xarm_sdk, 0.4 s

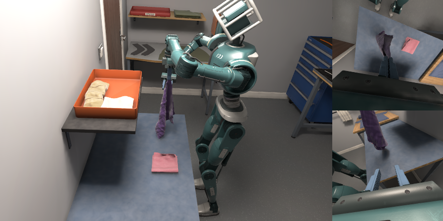R 382 -240 177, 16 87 -47, 98 -19 0, 40. L 388 51 409, 1 11 -99, -9 99 11, 2. Base. Camera 463 1308 1028, -5 -83 -56, -100 2 6
right.set_servo_cartesian([381.9, -239.8, 177.4, -180.0, -62.1, 79.3])
right.set_gripper_position(312)
left.set_servo_cartesian([387.9, 51.0, 409.1, 173.7, 1.4, -174.9])
left.set_gripper_position(13)
base.move(0.0, 0.0, 0.0)

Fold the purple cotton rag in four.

right.set_servo_cartesian([381.8, -239.5, 177.6, -180.0, -62.0, 79.3])
left.set_servo_cartesian([389.7, 51.4, 409.9, 175.1, 3.5, -162.4])
left.set_gripper_position(0)
base.move(0.0, 0.1, 0.0)
